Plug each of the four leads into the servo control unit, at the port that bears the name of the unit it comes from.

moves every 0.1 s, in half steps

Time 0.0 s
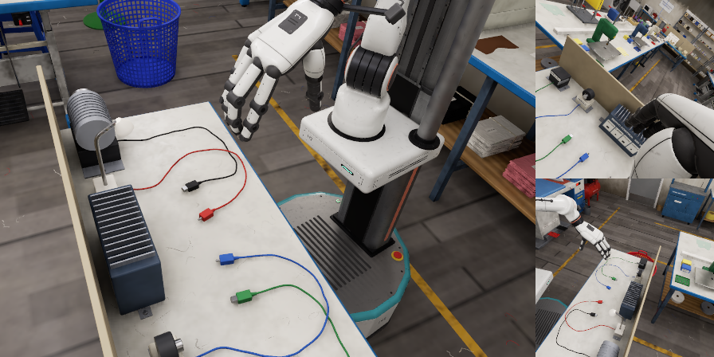C544 R519618411500600501419500442137t521485675i530648677m506649678r482650673l460647646e594560524

R500498503
Ri499500500m500498500
Ri497500500m500473498r500485502l500497502
Ri494500500m501437479r501441491l502469509
Ri493500499m502422446r502416458l509424494
Rm503444439r503429424l511413454
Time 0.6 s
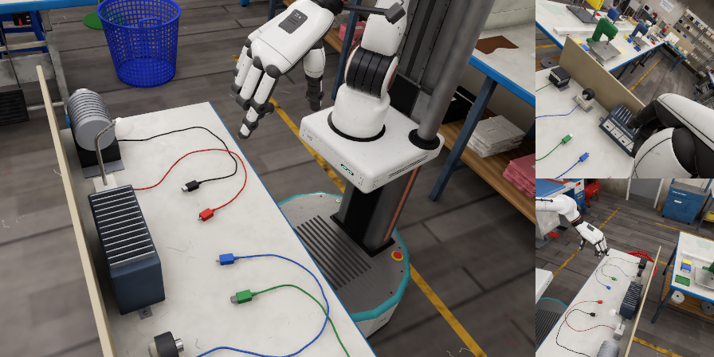C544 R519618411500600501419500442104t521484675i523646677m507573641r484574647l466589650e594560524

R500500500m502476456r501467433l506445432
Rm501495483r501494465l502484451
Rm500498491l499502479
Rm500500493r501500497l501502495
Rr501500498l501501496 B496503500
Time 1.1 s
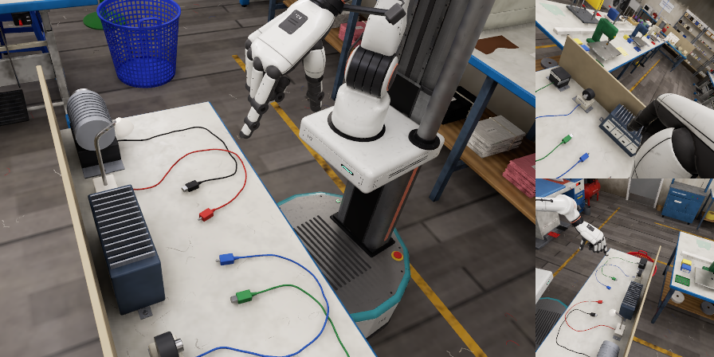C544 R520618411500600501419500442097t521484675i522643678m509561606r486557595l469555587e594560524

Rl501500497 B485511500
B473520500
B465525501
B465525501
B471521500
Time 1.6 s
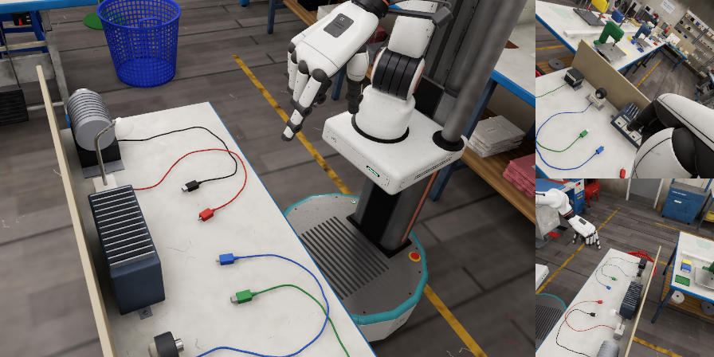C544 R540618410499600501419500442097t521484675i522643678m509562605r486557594l470555585e611560524

B485511500
hold
hold
hold
hold
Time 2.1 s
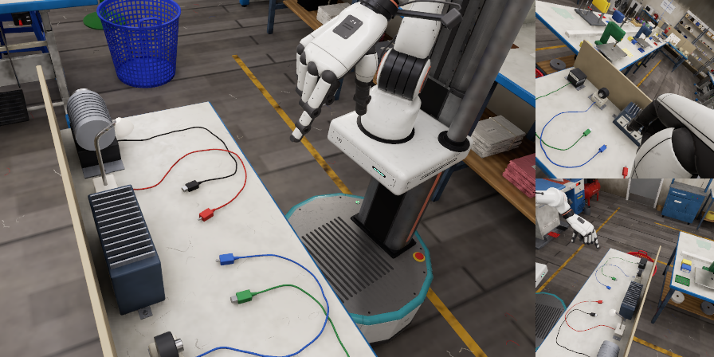C544 R542618410500600501419500442097t521484675i522643678m509562605r486557594l470555585e616560524

hold
hold
hold
R482516510493504498500t500503501i499499500
R463534521485510495500t500509501i499493500
R447552530477514491500t500511501i500491500
